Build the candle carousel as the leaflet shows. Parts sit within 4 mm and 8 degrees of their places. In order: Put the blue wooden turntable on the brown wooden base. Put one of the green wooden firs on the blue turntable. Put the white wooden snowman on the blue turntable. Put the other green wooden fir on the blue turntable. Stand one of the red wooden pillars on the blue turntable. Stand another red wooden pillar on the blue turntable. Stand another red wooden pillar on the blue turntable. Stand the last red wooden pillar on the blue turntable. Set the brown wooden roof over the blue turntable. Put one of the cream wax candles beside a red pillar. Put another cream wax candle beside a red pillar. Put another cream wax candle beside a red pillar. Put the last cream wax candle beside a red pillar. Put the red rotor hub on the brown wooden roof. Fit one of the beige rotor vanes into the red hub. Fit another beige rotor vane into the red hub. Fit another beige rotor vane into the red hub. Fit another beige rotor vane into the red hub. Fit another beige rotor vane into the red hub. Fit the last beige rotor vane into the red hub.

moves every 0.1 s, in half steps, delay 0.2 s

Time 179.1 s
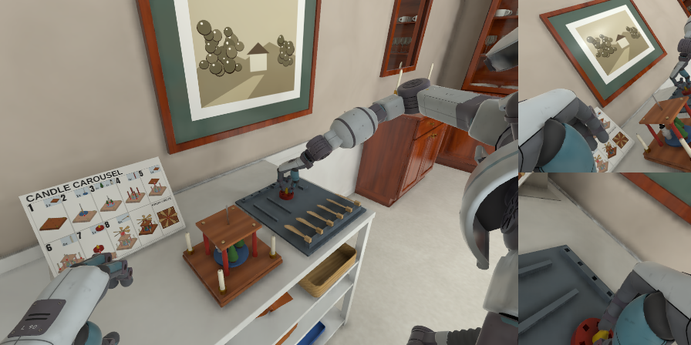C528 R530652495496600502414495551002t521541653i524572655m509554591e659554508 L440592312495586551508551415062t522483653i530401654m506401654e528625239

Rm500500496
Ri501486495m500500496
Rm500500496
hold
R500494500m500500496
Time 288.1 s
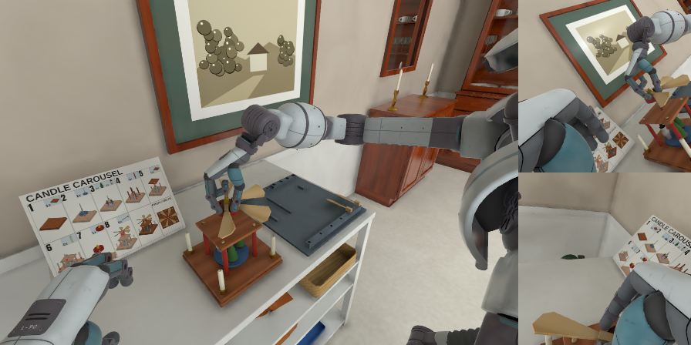C528 R474602393505596472400505499011t521535653i523579655m509555581e587577477 L440592312495586551508551415062t522483653i530401654m506401654e527625240

R502474501t500500501i500501500m500500503
R506456505t500499500
R516446509t500499500m500500503
R539446522500496500500m500500503e525470526
R562456534502494501500
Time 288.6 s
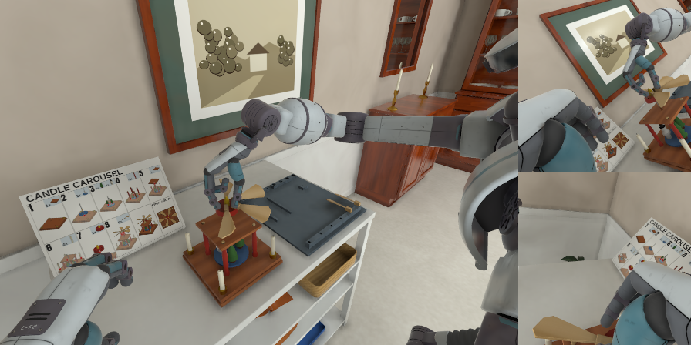C528 R475597393505596472400505499014t521534653i523582655m509554589e587575477 L440592312495586551508551415062t522483653i530401654m506401654e527625240

R580480547503492502500m500500502
R589510552504488501500
R590530553504486501500
R587538550506486502500e591520548
R587544548506486502500e594520545
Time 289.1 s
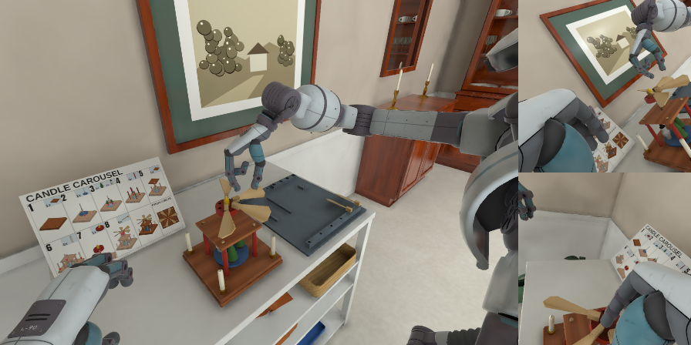C528 R491589402505597474400503493014t521534653i523582655m509554592e600572487 L441592312495586551508551415062t522483653i530401654m506401654e527625240

R587544548506486502500e596522539
R587548548506486502500e599526534
R586546549505484504500e602520531
R587548548506484502500
R586546549506484502500
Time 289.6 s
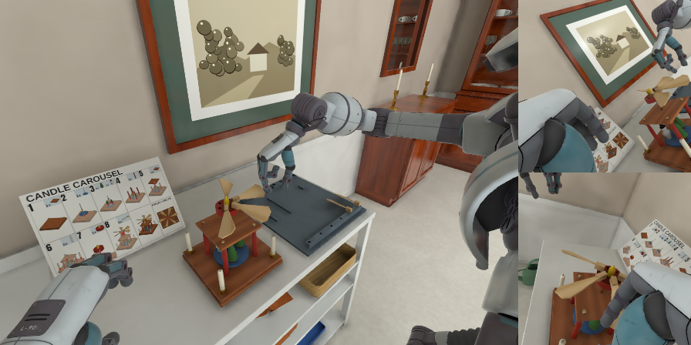C528 R514600415504598481402501481014t521534653i523582655m509554592e625578498 L440592312495586551508551415062t522483653i530401654m506401654e527625240

R585544546505484504500
R587546548505484504500
R586544549506484505500e614500508
R586544549505486504500e618494503
R584544548505486504500e618492499
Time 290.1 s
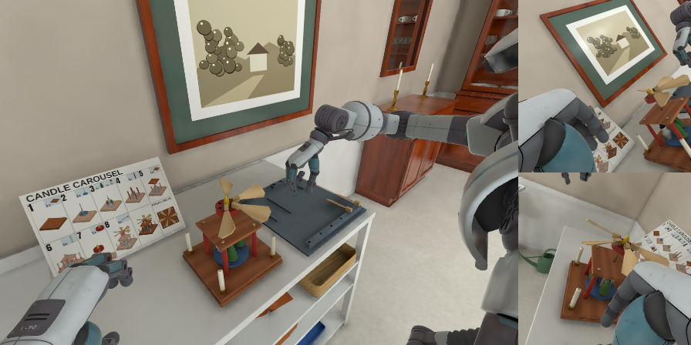C528 R536612428502599486406498467014t521534653i523582655m509554592e654583504 L440592312495586551508551415062t522483653i530401654m506401654e527625240

R585546546505486504500e619490494
R584546548504486505500
R587546548504486505500
R586544549505488504500
R584546548503488502500
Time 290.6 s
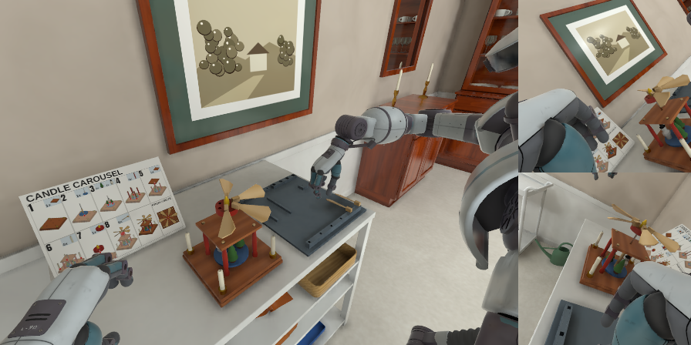C528 R559624441499600491411495455014t521534653i523582655m509554592e686581503 L440592312495586551508551415062t522483653i530401654m506401654e527625240

R581546546502490504500
R576546542502490504500
R565542536502492501500
R550538530502494501500
R530532517
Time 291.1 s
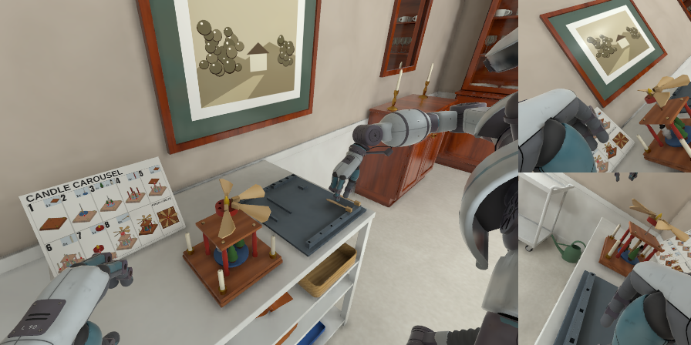C528 R580636453495600494416492446014t521534653i523582655m509554592e713573496 L440592312495586551508551415062t522483653i530401654m506401654e527625240

R514526508
R505514504
hold
R500500500
hold
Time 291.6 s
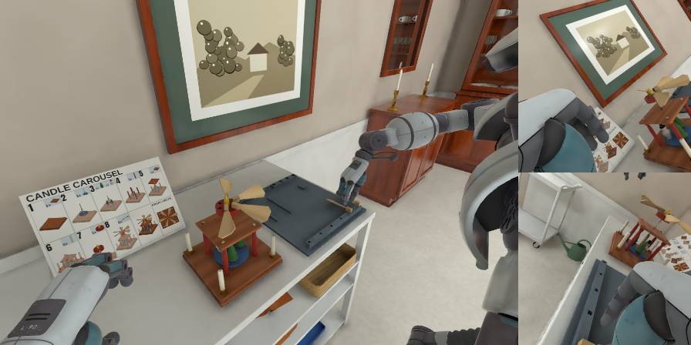C528 R588644457494600495418492444014t521534653i523582655m509554592e720570493 L440592312495586551508551415062t522483653i530401654m506401654e527625240

R500502500
R502508501
R503518502501502498500
R502526504
R500532503
R500530500
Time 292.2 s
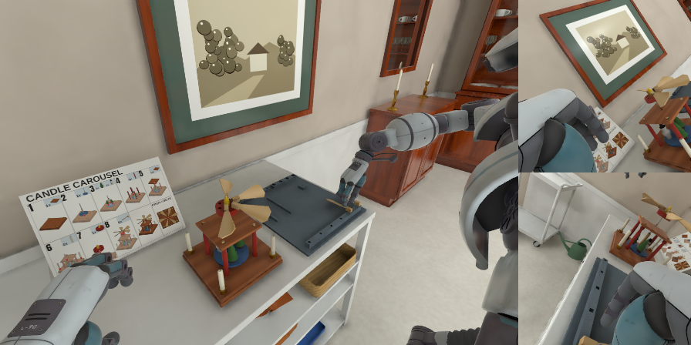C528 R588645458495600495417493444014t521534653i523582655m509554592e720571492 L440592312495586551508551415062t522483653i530401654m506401654e527625240

R501522498
R502510501
hold
R500500500
Rt500501500i500497499
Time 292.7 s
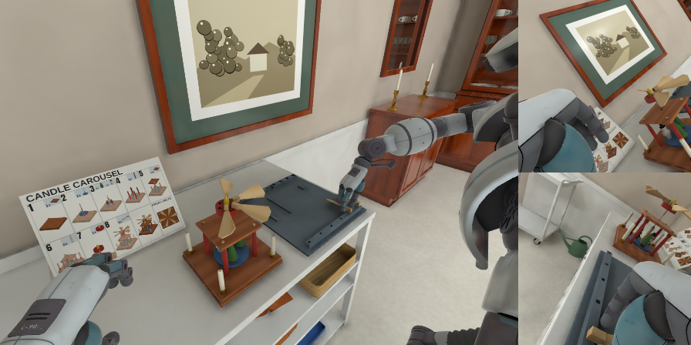C528 R589652458495600495417493444014t521534653i523582655m509554592e720573492 L440592312495586551508551415062t522483653i530401654m506401654e527625240

Rt500504500i501494500
hold
Rt500504500i501496500
Rt500504500i501494500
hold
Rt500504500i500495500
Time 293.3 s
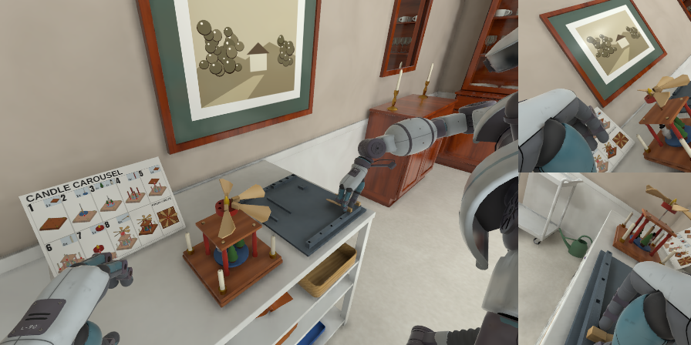C528 R589652458495600495417493444007t522538653i524577655m509554592e720573492 L440592312495586551508551415062t522483653i530401654m506401654e527625240

Rt500504500i500494500
Ri500498500
Rt500501500i501497499
Rt500506498i501492497m500500498
Rt501512496i502487495m500499496
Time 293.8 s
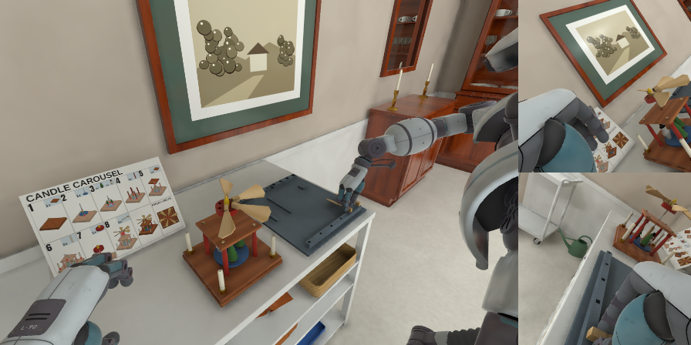C528 R589652458495600495417493444001t522542653i524571656m509555592e720573492 L440592312495586551508551415062t522483653i530401654m506401654e527625240

Rt501513496i502486495
Rt501513496i502485495m500500496
Rm500500496
Rm500500496
Rm500500496
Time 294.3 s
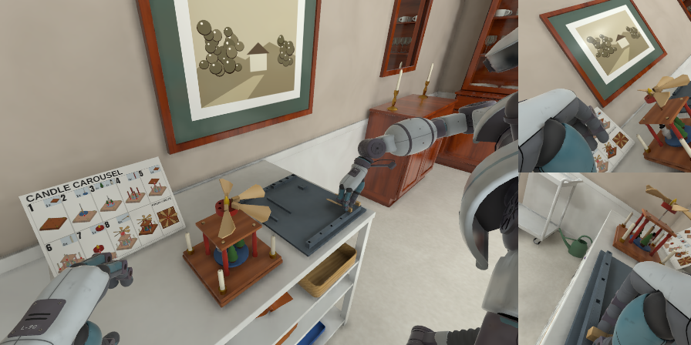C528 R589652458495600495417493444000t522543653i524570655m509554588e720573492 L440592312495586551508551415062t522483653i530401654m506401654e527625240

R500498500
R500488500m500500496
R499474502e499488502
R492458497e495488504
R480446490500498500500m500501498e484494508
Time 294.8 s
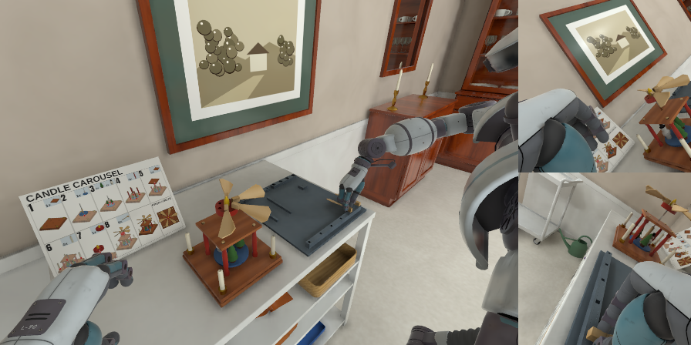C528 R588651458495600495417493444000t521543653i524570655m509554583e720573492 L440592312495586551508551415062t522483653i530401654m506401654e527625240

R457438480500496500500e460508517
R435436474500494500500
R422440467500492500500
R415444464500492500500
R413448462502492501500
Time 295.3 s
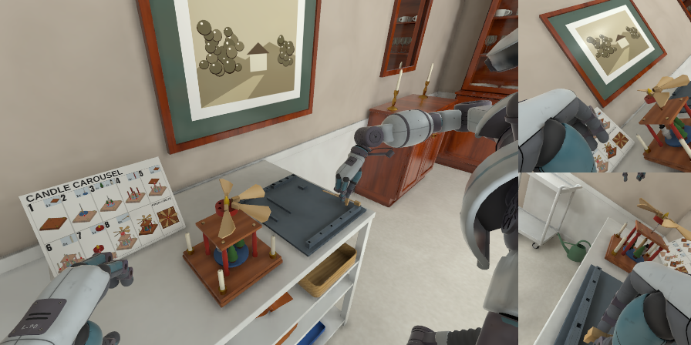C528 R580637454495600495419493442000t521543653i524570655m509555579e712573496 L441592312495586551508551414062t522483653i530401654m506401654e527625240

R412450461502492501500e388522526
R412450461500490503500e389514522
R410450460500490503500
R409452462502490504500
R410452460503490502500
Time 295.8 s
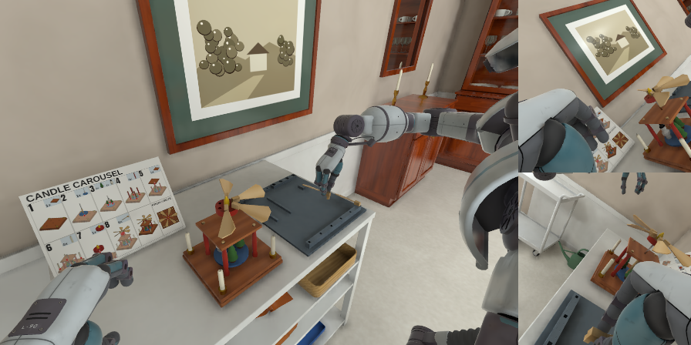C528 R558623445495600496424493436000t521543653i524570655m509555579e684580503 L440592312495586551508551414062t522483653i530401654m506401654e527625240

R412452461502488501500
R412452461500488503500e384488495
R412452461500490503500
R412450461502490504500
R412452461502488504500
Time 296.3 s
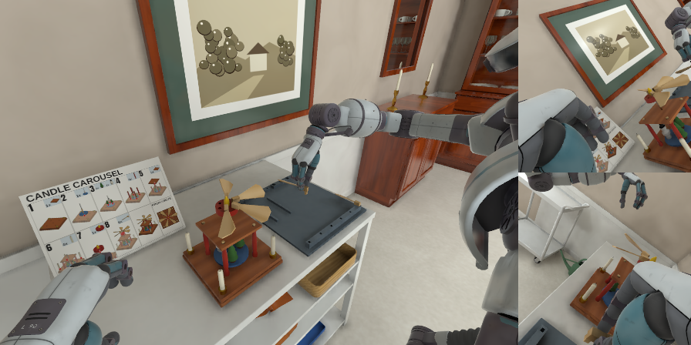C528 R534610435494600496431493428000t521543653i524570655m509555579e653581504 L440592312495586551508551414062t522483653i530401654m506401654e527625240

R412450461502488504500
R412452461500490503500e394474471
R410452463500490503500e395466466
R412452461500490503500
R410450460502490504500
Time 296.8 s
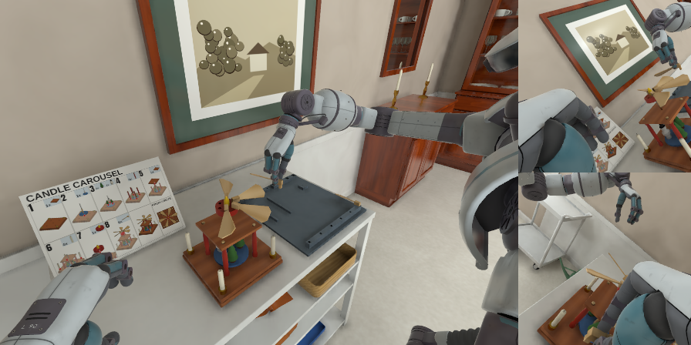C528 R510597425492600497438492422000t521543653i524570655m509555579e624576498 L440592312495586551508551414062t522483653i530401654m506401654e527625240

R410452460502492504500
R409456462502492504500
R407464460500492503500e410466443
R406478459502492501500
R412506461502494504500
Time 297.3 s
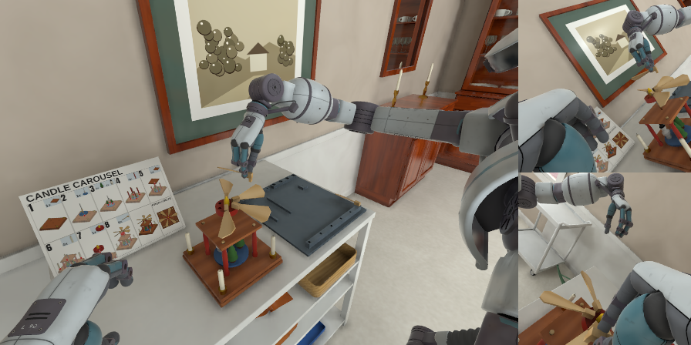C528 R486585414491600497446492416000t521543653i524570655m509555579e598569486 L440592312495586551508551414062t522483653i530401654m506401654e527625240

R425534466502496504500
R452554481t502513496m500501499
R476558492e490522487
R493552500
R500534500
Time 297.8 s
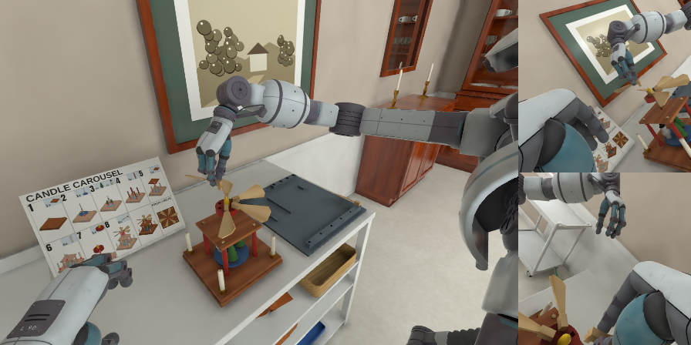C528 R466588405491600497450493413000t521543653i524570655m509555579e580567472 L440592311495586551508551414062t522483653i530401654m506401654e527625240

R500518500
R501506498
hold
hold
hold
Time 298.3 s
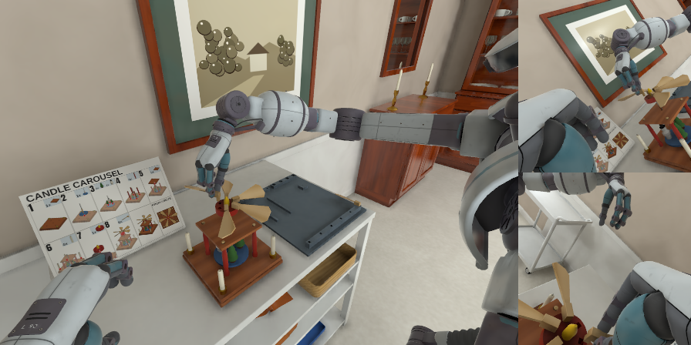C528 R465596405490599497450492414000t521543653i524570655m509556578e581571472 L440592312495586551508551415062t522483653i530401654m506401654e527625240

hold
R500502500501500498500
R501506498504502498500
R501510498
R503512500
R502512501
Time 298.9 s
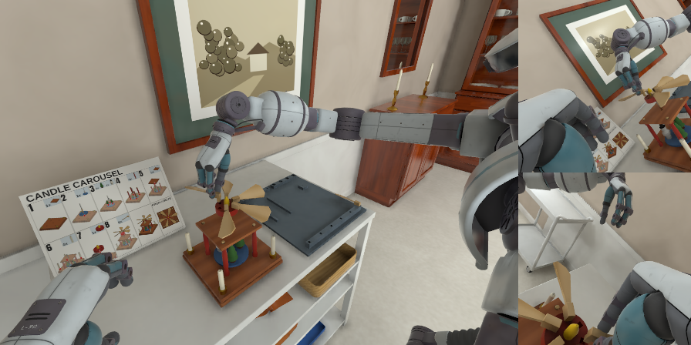C528 R465596405491600499449494414000t521543653i524570655m509556578e581570472 L440592312495586551508551415062t522483653i530401654m506401654e527625240

R499510502
R499510502
R500510500
R501510498
R500510500
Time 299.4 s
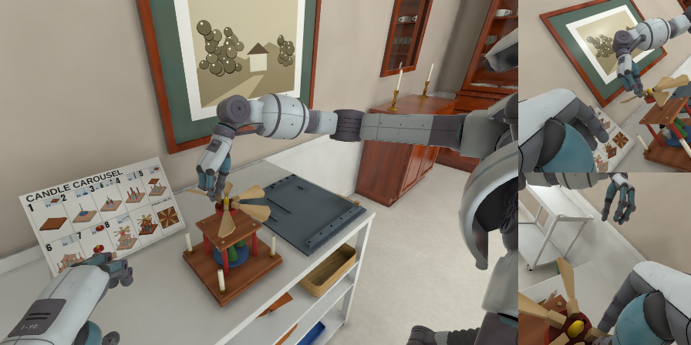C528 R465599405491600499449494414000t521543653i524570655m509556578e581572472 L440592312495586551508551415062t522483653i530401654m506401654e527625240

R500510500
hold
hold
hold
hold
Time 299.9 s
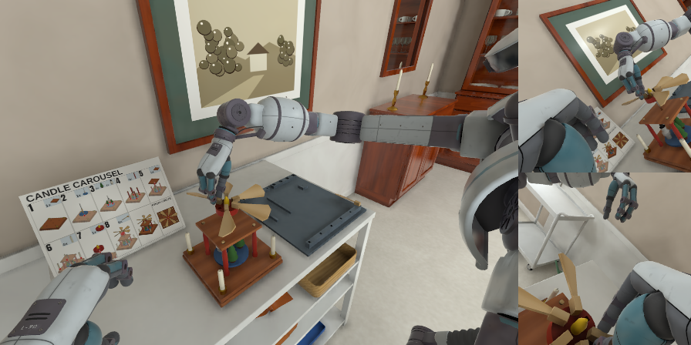C528 R465601405491600499449494414000t521543653i524570655m509556578e581573472 L440592312495586551508551415062t522483653i530401654m506401654e527625240

Rt501507498i501493498
Rt501500500i500499500
Rt500499500i500501500
Rt500499500
Rt500499500i500501500
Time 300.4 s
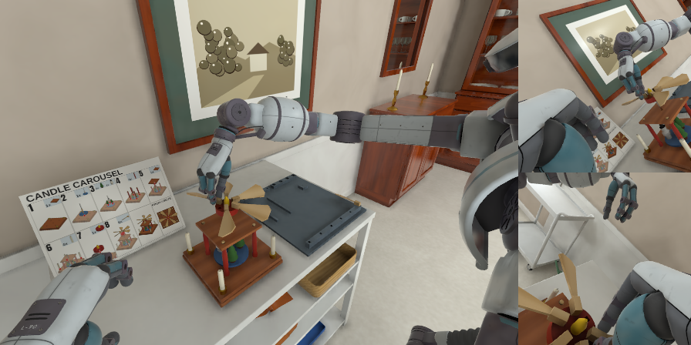C528 R465601405491600499449494414001t521542653i524571656m509556578e581573472 L440592312495586551508551415062t522483653i530401654m506401654e527625240

hold
Rt500496500i499504500
Ri499504499
Rm500500501
Rt500499500i499503500m500499506
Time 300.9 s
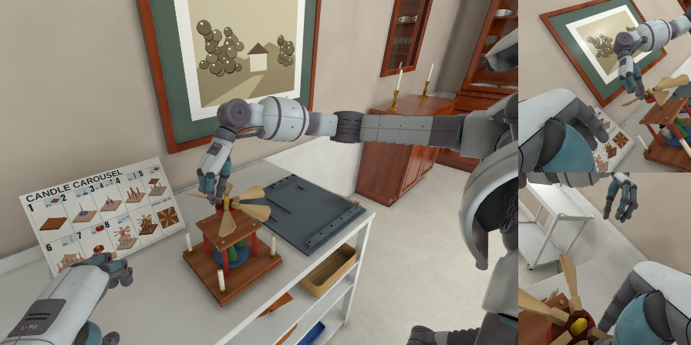C528 R465601405491600499449494414005t521539653i524573655m509556578e581573472 L440592312495586551508551415062t522483653i530401654m506401654e527625240

R500500500501504498500t500501500i500502500m500499505
R500498503501510498500t500502500m500499509
R504498505500518500500m500500504
R506498509499528502500t500501500m500498506
R507500510502534501500m500499505e524488525
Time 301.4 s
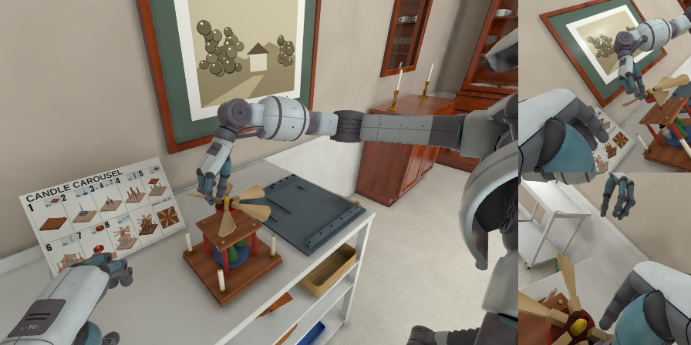C528 R465601405491600500445495417007t521538653i524577655m509555586e581573472 L440592312495586551508551415062t522483653i530401654m506401654e527625240

R507500510502536501500e522482524
R507500508500536500500e522484521
R508500506499536502500m499501501
R508500506500536500500
R508500509500536500500
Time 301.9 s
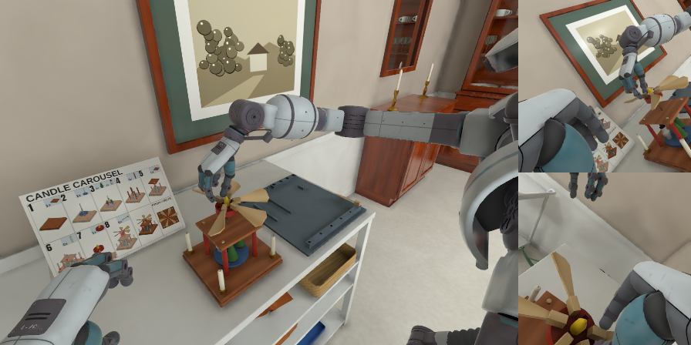C528 R467601408491600503422495437006t521539653i524577655m509554592e587570478 L440592312495586551508551415062t522483653i530401654m506401654e527625240

R510500507500534500500
R511500506502536501500
R509500504502536501500e505486506
R509500504500536500500e502486504
R512500504500536500500
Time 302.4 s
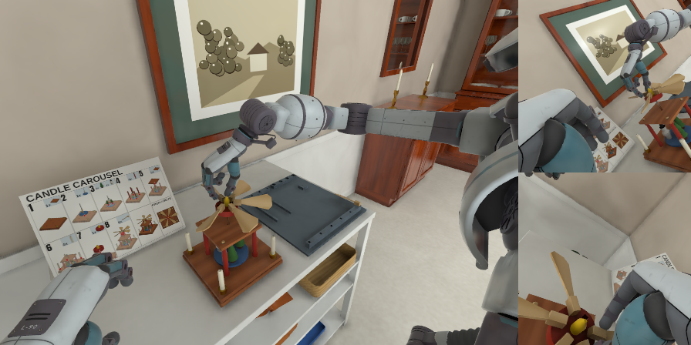C528 R469601410492600506406494466007t521539653i524577655m508554592e590568481 L440592312495586551508551415062t522483653i530401654m506401654e527625240

R510498503500536500500
R507500500500532500500
R504502498500528500500
R504502495500520500500
R502500497500514500500
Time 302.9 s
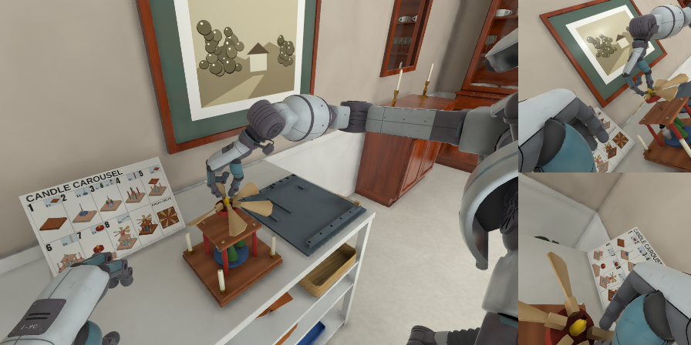C528 R472601411494600507400494497007t521539653i524577655m508554592e590566481 L440592312495586551508551415062t522483653i530401654m506401654e527625240

R501500498501510498500
R500500500
hold
hold
hold
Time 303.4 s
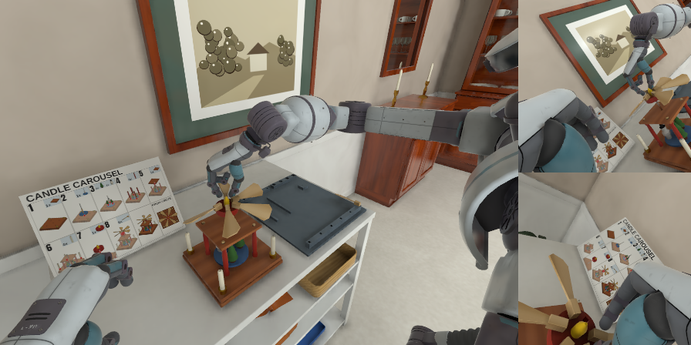C528 R472601410495600508400495507007t521539653i524577655m508554592e588566479 L440592312495586551508551415062t522483653i530401654m506401654e527625240

hold
Rt500497500i499503500
hold
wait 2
R500492500
R502480501e500484503
